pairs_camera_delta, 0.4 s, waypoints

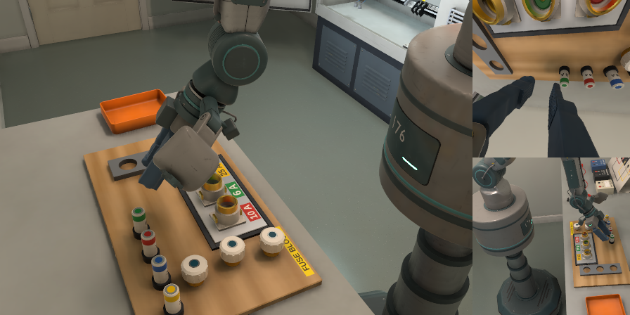R -136 33 728, -55 72 42, 9 55 -83, 30. Camera 566, 0 -80 -60

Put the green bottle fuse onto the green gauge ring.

position x=-25 y=+33 z=-37 rotation rx=+2.0 ry=-10.1 rz=-1.4
